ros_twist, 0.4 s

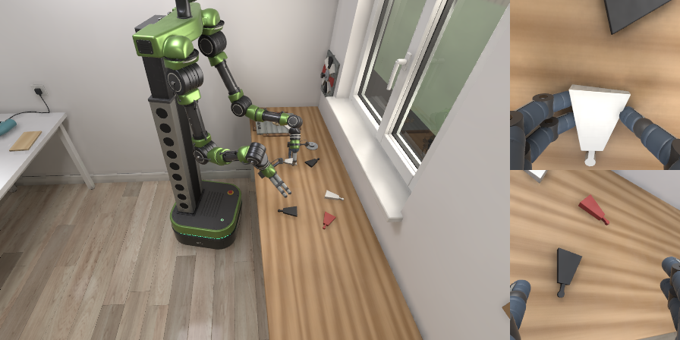R 548 -397 155, 66 -25 -71, 27 -81 53, 126, tips 0 -75 146, 12 74 147, -12 74 147. L 587 -14 17, 0 1 -100, 20 -98 -1, 43, tips 0 33 145, 12 -29 147, -12 -25 146. Base. Camera 546 -1305 1092, -10 73 -67, 99 15 1

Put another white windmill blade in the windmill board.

right_twist: {linear: {x: 0.001, y: 0.000, z: 0.000}, angular: {x: 0.00, y: 0.00, z: 0.00}}
right_gripper: {position: 0.126}
right_thumb: {thumb_x: 0.000, thumb_y: 0.000, thumb_z: 0.000}
right_index: {index_x: 0.000, index_y: 0.000, index_z: 0.000}
right_middle: {middle_x: 0.000, middle_y: 0.000, middle_z: 0.000}
left_twist: {linear: {x: 0.000, y: 0.002, z: 0.032}, angular: {x: 0.01, y: -0.01, z: 0.00}}
left_gripper: {position: 0.028}
left_thumb: {thumb_x: 0.000, thumb_y: 0.000, thumb_z: 0.000}
left_index: {index_x: 0.000, index_y: 0.003, index_z: 0.000}
left_middle: {middle_x: 0.000, middle_y: 0.000, middle_z: 0.000}
cmd_vel: {linear: {x: 0.000, y: 0.000}, angular: {z: 0.000}}
